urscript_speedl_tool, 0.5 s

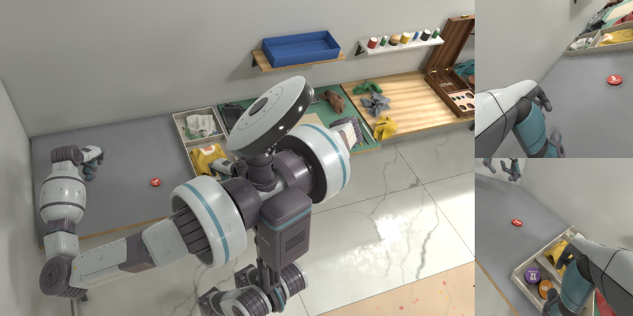R 75 1473 1018, -3 100 2, -59 -3 80, 29, tips 24 24 133, 25 92 135, 8 54 93. L -442 1433 1009, 0 100 -1, -20 -1 -98, 31, tips 24 -23 136, 24 -93 136, 9 -54 93. Base. Camera 1531, 8 78 61, 99 -10 0

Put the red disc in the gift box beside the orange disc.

speedl(in_tool([0.016, 0.016, -0.028, 0.00, 0.00, 0.00]), a=5) # right
rq_move(192) # right
set_thumb([0.000, 0.000, 0.000]) # right
set_index([0.000, 0.000, 0.000]) # right
set_middle([0.000, 0.000, 0.000]) # right
speedl(in_tool([0.017, 0.062, 0.013, 0.00, 0.00, -0.64]), a=5) # left
rq_move(200) # left
set_thumb([0.000, -0.005, -0.003]) # left
set_index([0.001, 0.007, -0.003]) # left
set_middle([0.000, 0.000, -0.001]) # left
set_base([0.000, 0.000, 0.000])
